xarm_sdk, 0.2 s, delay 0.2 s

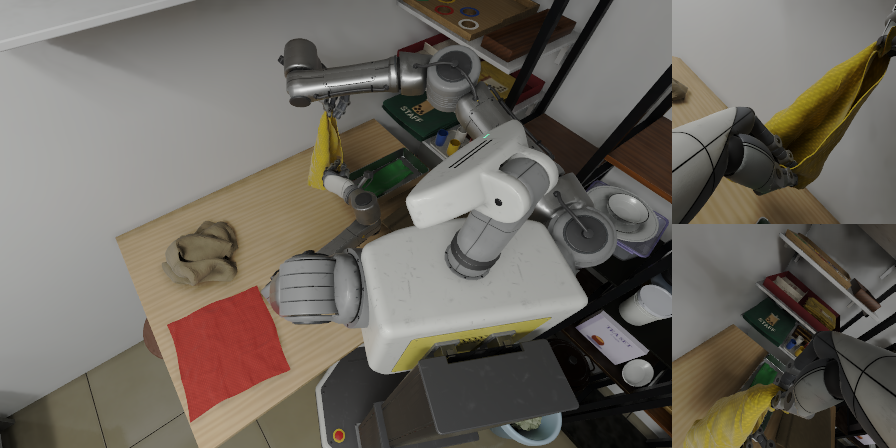R 681 111 417, 0 0 -100, 50 -86 0, 0, tips 17 42 135, 25 54 136, 6 52 135, -11 51 131. L 653 91 216, 90 -29 -31, -31 -95 0, 0, tips 17 -41 136, 25 -54 136, 7 -54 137, -11 -51 131. Base. Camera -163 246 1087, 55 -10 -83, -16 -99 2
right.set_servo_cartesian([681.3, 111.2, 416.6, 179.8, 0.1, 30.3])
right.set_gripper_position(0)
right.move_thumb(17.1, 42.3, 135.3)
right.move_index(25.4, 54.2, 135.8)
right.move_middle(5.7, 51.5, 135.3)
right.move_ring(-11.2, 51.4, 131.4)
left.set_servo_cartesian([653.4, 90.7, 215.9, 179.9, -72.0, -17.8])
left.set_gripper_position(0)
left.move_thumb(16.8, -40.6, 135.7)
left.move_index(25.1, -54.1, 135.7)
left.move_middle(6.8, -54.1, 137.0)
left.move_ring(-11.5, -51.1, 131.1)
base.move(0.0, 0.0, 0.0)

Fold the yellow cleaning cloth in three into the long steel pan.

right.set_servo_cartesian([683.4, 104.5, 417.2, 179.7, 0.2, 33.3])
right.move_thumb(18.9, 61.6, 128.2)
right.move_index(22.3, 43.0, 131.6)
right.move_middle(5.8, 47.0, 133.0)
right.move_ring(-11.2, 51.3, 131.4)
left.set_servo_cartesian([652.1, 92.8, 217.8, 180.7, -69.9, -21.6])
left.move_thumb(19.6, -61.9, 128.0)
left.move_index(22.0, -42.2, 130.8)
left.move_middle(6.3, -46.8, 133.3)
left.move_ring(-11.5, -51.0, 131.1)
base.move(0.1, -0.1, 0.0)
